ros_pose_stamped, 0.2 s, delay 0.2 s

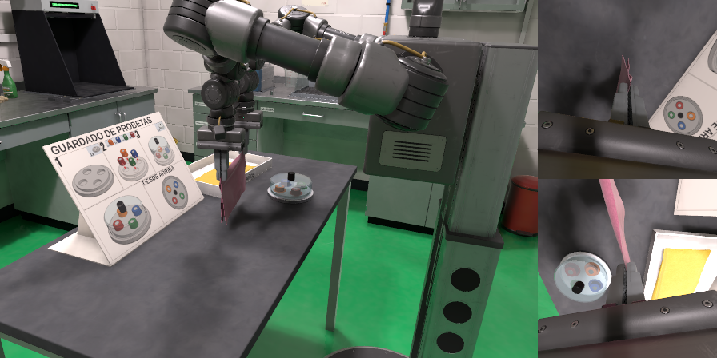R 511 -133 163, -1 0 -100, 99 12 -1, 2. L 484 93 163, -1 0 -100, 99 13 -1, 2. Base. Camera 91 997 532, 27 -90 -36, -95 -30 3
right_pose: {position: {x: 0.5111, y: -0.1330, z: 0.1634}, orientation: {x: -0.662, y: -0.750, z: 0.001, w: 0.003}}
right_gripper: {position: 0.0024}
left_pose: {position: {x: 0.4842, y: 0.0929, z: 0.1633}, orientation: {x: -0.659, y: -0.752, z: 0.001, w: 0.004}}
left_gripper: {position: 0.0024}
base: {forward: 0.0000, left: 0.0000, turn_left: 0.000}

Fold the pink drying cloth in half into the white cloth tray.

right_pose: {position: {x: 0.5506, y: -0.1780, z: 0.1850}, orientation: {x: -0.643, y: -0.766, z: -0.001, w: -0.001}}
right_gripper: {position: 0.0016}
left_pose: {position: {x: 0.5117, y: 0.0460, z: 0.1851}, orientation: {x: -0.640, y: -0.768, z: 0.000, w: 0.003}}
left_gripper: {position: 0.0019}
